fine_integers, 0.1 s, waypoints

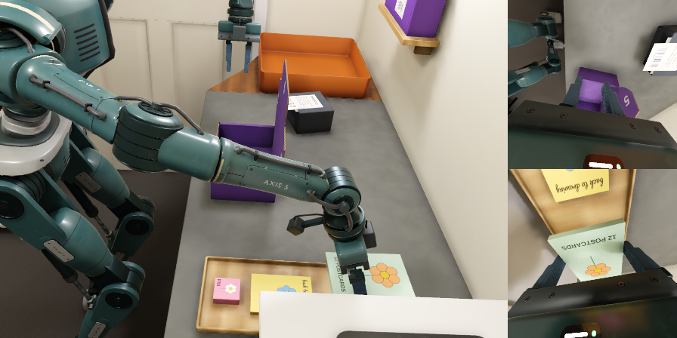R 655 -424 87, 33 -1 -94, 3 100 0, 104. L 446 199 193, -2 -25 -97, 100 -7 0, 36. Base. Camera 399 -955 738, 8 79 -61, 100 -5 7
65481,-42435,8733,372,28063,-70,10440,44576,19944,19283,21584,20158,-2817,3626,0,0,0

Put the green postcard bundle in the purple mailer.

64837,-41977,11094,-761,28241,67,9853,44571,19958,19304,21581,20156,-2810,3626,29,1,3
